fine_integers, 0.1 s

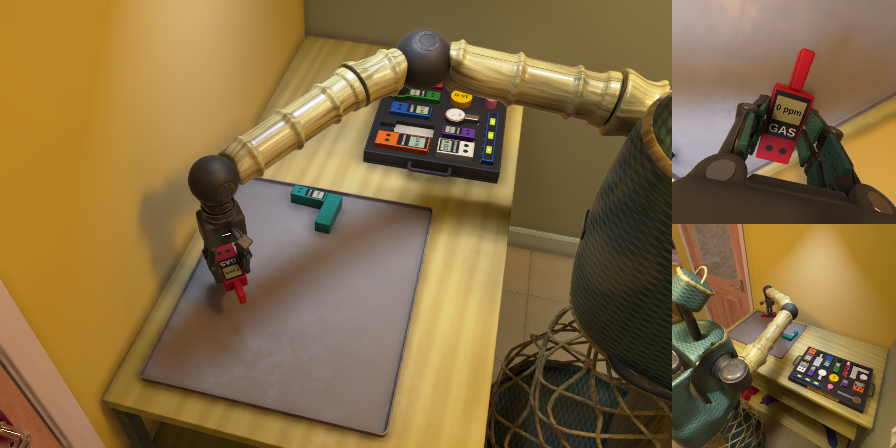R 832 265 903, 1 0 -100, 69 73 1, 46. Base. Camera 326 936 1899, 26 -63 -73, -93 -38 0
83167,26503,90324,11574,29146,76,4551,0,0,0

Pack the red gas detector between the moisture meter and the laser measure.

81878,22294,91797,13509,28437,74,3965,-7,2,2
